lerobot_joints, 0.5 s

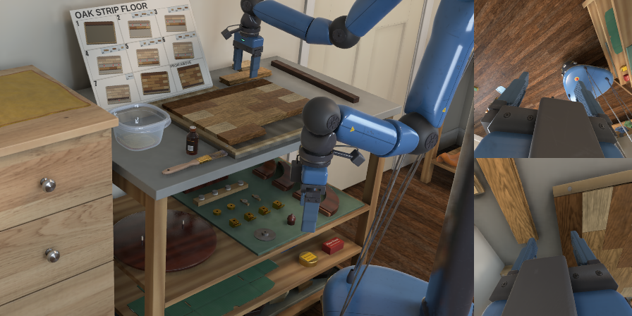R joints 26 29 72 -1 -100 108, 561 -453 871, 2 -2 -100, -72 70 -3, 69. L joints 39 7 108 0 -115 -39, 381 457 888, 0 0 -100, 0 -100 0, 94. Torso joints 701. Base. Camera 500 1690 1626, 3 -89 -45, -100 -7 7
{"right_j1.pos": 26.1, "right_j2.pos": 29.5, "right_j3.pos": 72.0, "right_j4.pos": -0.5, "right_j5.pos": -99.6, "right_j6.pos": 108.1, "right_grip.pos": 74, "left_j1.pos": 38.8, "left_j2.pos": 7.2, "left_j3.pos": 108.0, "left_j4.pos": 0.0, "left_j5.pos": -115.1, "left_j6.pos": -38.8, "left_grip.pos": 100, "t1.pos": 701.2, "forward.pos": 0.0, "left.pos": 0.0, "turn_left.pos": 0.0}

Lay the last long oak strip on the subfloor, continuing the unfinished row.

{"right_j1.pos": 34.6, "right_j2.pos": 42.2, "right_j3.pos": 48.8, "right_j4.pos": -0.4, "right_j5.pos": -90.8, "right_j6.pos": 99.6, "right_grip.pos": 74, "left_j1.pos": 38.8, "left_j2.pos": 7.2, "left_j3.pos": 107.9, "left_j4.pos": 0.0, "left_j5.pos": -115.1, "left_j6.pos": -38.8, "left_grip.pos": 100, "t1.pos": 701.2, "forward.pos": 0.0, "left.pos": 0.0, "turn_left.pos": 0.0}
